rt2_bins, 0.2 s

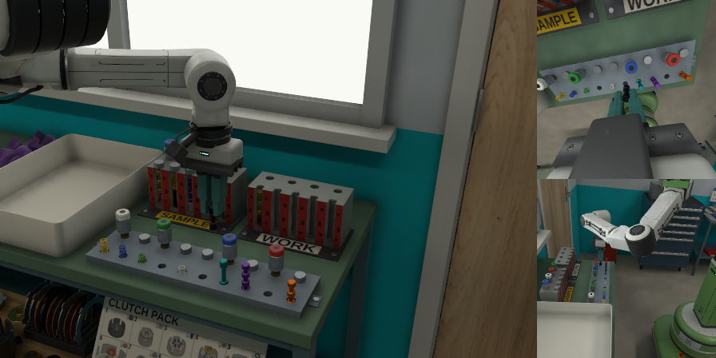R 671 -7 948, 0 0 -100, -1 -100 0, 13. Base. Camera -131 -412 1434, 84 32 -44, 36 -93 2

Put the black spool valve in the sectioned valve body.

0 160 119 142 128 128 128 228 128 128 128
